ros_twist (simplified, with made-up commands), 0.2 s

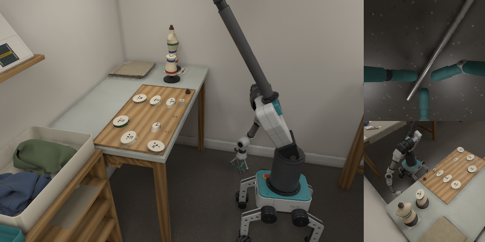R 212 -515 8, 0 0 -100, -99 -15 0, 22, tips 0 -18 168, 15 9 167, -15 9 168. Base. Camera 384 1278 1652, 14 -83 -55, -99 -15 -3

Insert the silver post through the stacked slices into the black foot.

twist: {linear: {x: -0.003, y: -0.001, z: -0.055}, angular: {x: 0.00, y: 0.00, z: 0.00}}
gripper: {position: 0.023}
thumb: {thumb_x: 0.000, thumb_y: 0.000, thumb_z: 0.000}
index: {index_x: 0.000, index_y: 0.000, index_z: 0.000}
middle: {middle_x: 0.000, middle_y: 0.000, middle_z: 0.000}
cmd_vel: {linear: {x: 0.000, y: 0.000}, angular: {z: 0.00}}
